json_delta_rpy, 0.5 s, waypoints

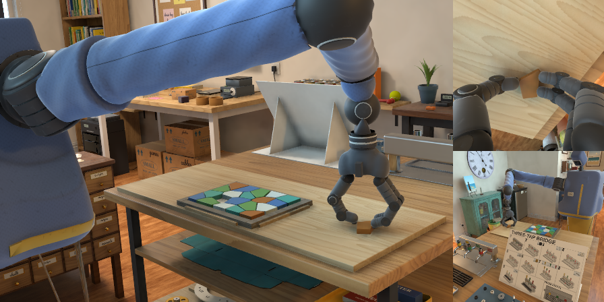R 669 -487 867, 1 -1 -100, 47 -89 2, 32, tips 0 -28 159, 15 27 160, -15 27 160. Camera -273 -1321 1341, 55 80 -23, 81 -58 -6

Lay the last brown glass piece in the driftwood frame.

{"arm": {"position": {"x": -0.5, "y": 0.2, "z": 3.2}, "grip": 0.11, "thumb": {"thumb_x": 0.0, "thumb_y": 6.6, "thumb_z": -3.3}, "index": {"index_x": 0.0, "index_y": -7.2, "index_z": -2.1}, "middle": {"middle_x": 0.0, "middle_y": -6.6, "middle_z": -2.0}}}
